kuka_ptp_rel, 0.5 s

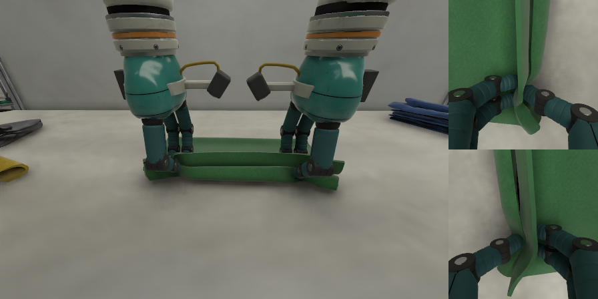R joints 96 58 -70 133 74 -91 99, 394 -109 821, 16 -1 -99, 99 -5 16, 4, tips 0 -9 141, 12 12 144, -12 12 144. L joints 109 55 -83 128 -102 80 -84, 402 74 822, 15 -2 -99, -99 6 -15, 1, tips 0 6 139, 12 -11 142, -12 -12 143. Torso joints 390. Base. Head 0 25. Camera 188 0 947, 91 0 -42, 0 -100 0

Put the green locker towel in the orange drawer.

R: PTP_REL {A1 0.13, A2 0.04, A3 0.18, A4 -1.18, A5 0.23, A6 0.20, A7 -1.17}
R: GRIP(0.0)
R: SET_thumb({thumb_x 0.0, thumb_y 12.2, thumb_z -4.8})
R: SET_index({index_x 0.0, index_y -9.2, index_z -2.8})
R: SET_middle({middle_x 0.0, middle_y -9.9, middle_z -2.9})
L: PTP_REL {A1 -0.10, A2 -0.09, A3 0.03, A4 -1.28, A5 0.12, A6 -0.21, A7 -1.19}
L: GRIP(0.0)
L: SET_thumb({thumb_x 0.0, thumb_y -0.1, thumb_z 1.5})
L: SET_index({index_x 0.0, index_y 2.1, index_z 1.2})
L: SET_middle({middle_x 0.0, middle_y 1.8, middle_z 1.7})
